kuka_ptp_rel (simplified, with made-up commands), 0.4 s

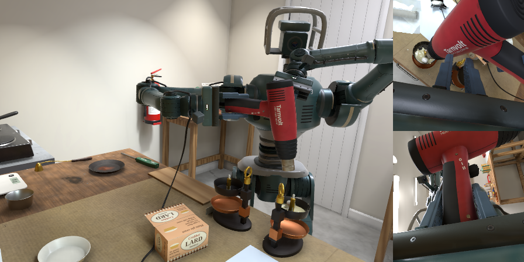R joints 98 80 -97 111 5 64 -2, 374 -188 1262, -8 100 5, 2 6 -100, 44. L joints 130 13 -89 120 -101 75 106, 373 -78 1256, 68 -32 -66, -24 -95 21, 19. Torso joints 463. Base. Camera 1201 -262 1394, -97 -7 -25, -8 100 5

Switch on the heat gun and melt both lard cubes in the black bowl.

R: GRIP(34.3)
